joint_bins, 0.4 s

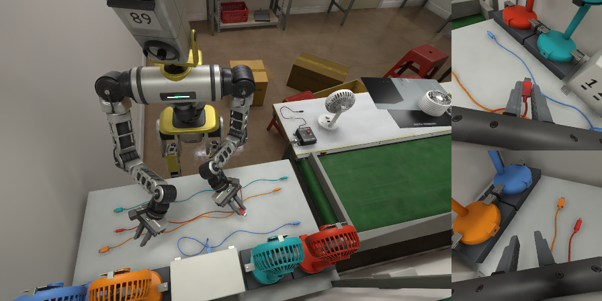R joints 22 8 -40 100 -28 -104 -107, 488 -175 89, 52 -53 -67, -71 -70 1, 27. L joints -1 3 -30 117 -48 -94 -118, 411 200 86, 57 54 -62, 69 -72 0, 16. Torso joints 417. Base. Camera 652 99 885, -55 7 -83, 9 100 2

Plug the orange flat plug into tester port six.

126 141 158 110 127 124 151 61 153 125 92 104 148 142 120 0 128 128 128 128
